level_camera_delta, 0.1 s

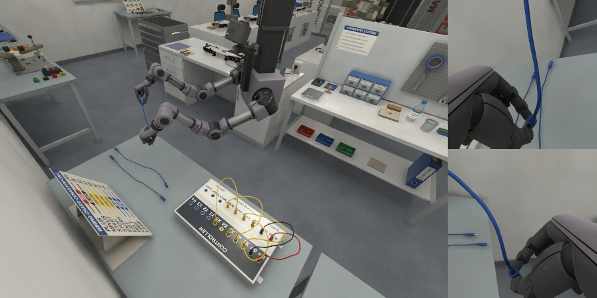R -481 693 1147, 0 95 -33, -96 -9 -28, 1, tips 13 34 124, 21 55 126, 5 45 63, -12 43 56, -28 40 51. L -371 770 847, -6 100 4, 100 6 6, 1, tips 13 -35 124, 21 -57 125, 5 -45 63, -12 -43 56, -28 -40 51. Base. Camera 936, 4 68 73, 100 -6 0

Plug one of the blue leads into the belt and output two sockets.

R495486495487509491499t505512497i499487495m500500500r500500500l500500500 L494468537520498495499t503490496i499510496m500500500r500501501l500501501 B500500500
